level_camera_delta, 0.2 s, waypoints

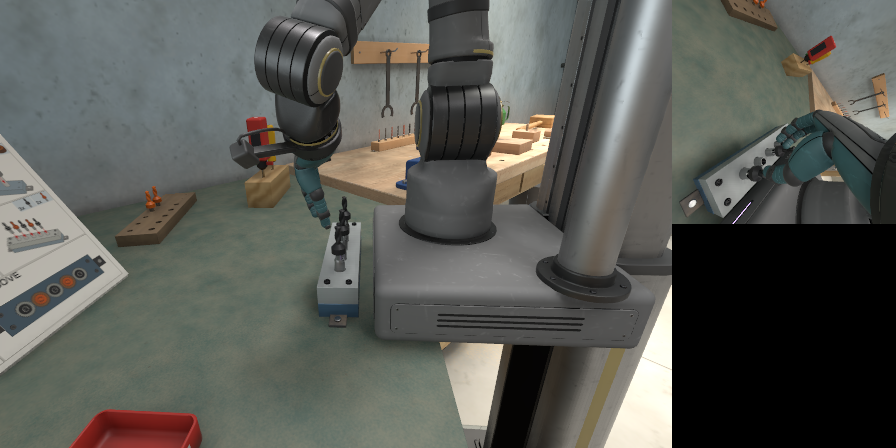R -27 173 441, 21 98 3, -21 2 98, 35, tips 13 15 105, 20 63 105, 6 63 106. Base. Camera 1167, -2 39 92, 100 4 0

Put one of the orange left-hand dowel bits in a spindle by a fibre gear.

R434491528505478497500t500500500i500499500m500500500 B500500500
